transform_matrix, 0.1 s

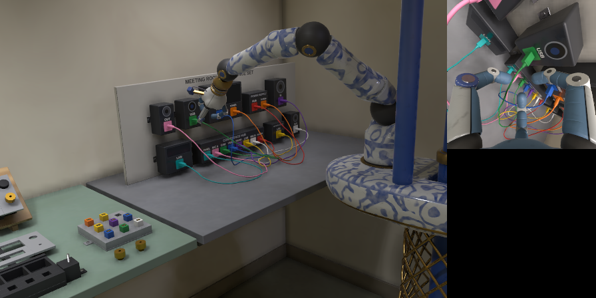R 663 224 225, 69 -15 -71, 22 -89 40, 37, tips 0 -26 133, 23 13 132, -23 14 133. Base. Camera -556 1262 526, 71 -65 -26, -69 -73 -5
matrix: 0.690 0.223 0.689 0.663 0.435 -0.888 -0.149 0.224 0.579 0.403 -0.709 0.225; gripper: 0.037; thumb: 0.000 -0.026 0.133; index: 0.023 0.013 0.132; middle: -0.023 0.014 0.133
base: 0.000 0.000 0.000

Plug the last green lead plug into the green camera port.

matrix: 0.693 0.221 0.686 0.618 0.435 -0.887 -0.153 0.210 0.575 0.404 -0.711 0.247
